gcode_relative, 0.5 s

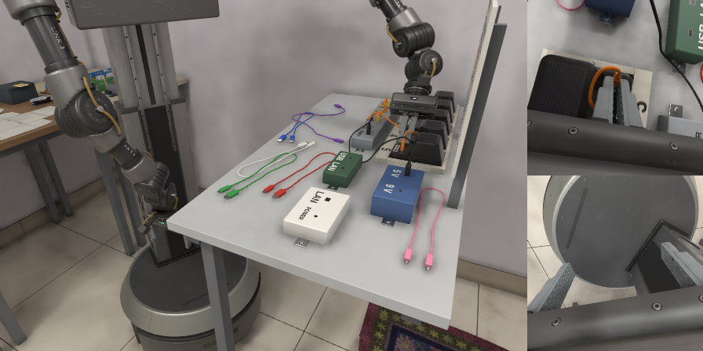R 130 -71 506, -20 6 -98, -76 -64 11, 110. L 533 490 858, 32 -56 -77, -87 -49 0, 7. Base. Camera 1084 -253 1239, -76 43 -48, 51 86 -4

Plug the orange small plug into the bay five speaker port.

T2 G91 G1 X0.0 Y0.0 Z-12.0 A0.0 B0.0 C0.0 S0.2
